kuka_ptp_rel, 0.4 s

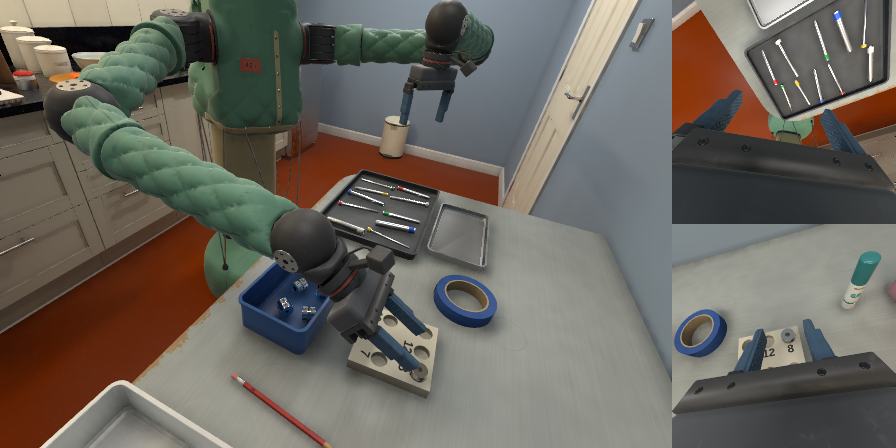R joints 81 29 -87 63 -86 29 -12, 1134 -108 80, 64 54 -55, 64 -77 0, 52. L joints 99 54 -86 115 99 -98 62, 690 244 237, 0 0 -100, 0 -100 0, 110. Torso joints 592. Camera 1315 -370 463, -70 44 -56, 47 88 10

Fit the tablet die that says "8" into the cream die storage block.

R: PTP_REL {A1 3.71, A2 3.68, A3 -1.36, A4 5.56, A5 -0.86, A6 1.72, A7 4.33}
R: GRIP(58.0)
L: PTP_REL {A1 -0.06, A2 -0.03, A3 -0.02, A4 -0.10, A5 -0.03, A6 0.03, A7 -0.08}
